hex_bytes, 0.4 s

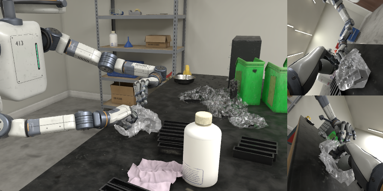R -44 403 930, 57 73 37, 54 -68 50, 13, tips 15 34 124, 23 62 125, 6 62 125, -10 40 66, -21 39 60. L -14 329 969, -5 70 -72, 65 57 51, 0, tips 13 -41 124, 23 -50 126, 3 -46 124, -12 -47 122, -28 -84 109. Camera 425, 0 29 96, 100 1 0

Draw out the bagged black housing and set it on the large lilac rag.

8027FB80483F81780FCF18007E68038008008008008008008008008008008008007F684E7C87FE7A1806FFF800800800800800800800800800800800800800800800
